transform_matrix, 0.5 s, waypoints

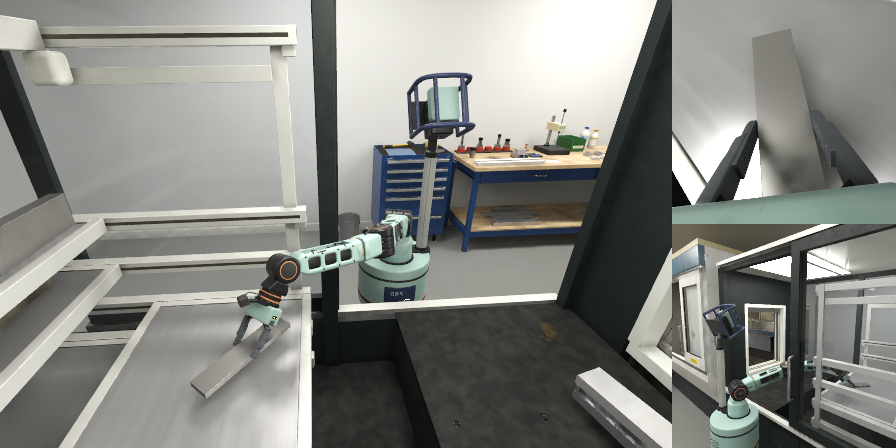R 726 -569 272, 53 -44 -72, -64 -77 0, 59. Camera 1384 -370 939, -90 6 -43, 7 100 -1
matrix: 0.553 -0.643 0.530 0.726 -0.464 -0.766 -0.445 -0.569 0.692 0.000 -0.722 0.272; gripper: 0.059

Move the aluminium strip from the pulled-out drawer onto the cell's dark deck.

matrix: 0.649 -0.424 0.632 0.687 -0.303 -0.906 -0.297 -0.371 0.698 0.001 -0.716 0.277; gripper: 0.050
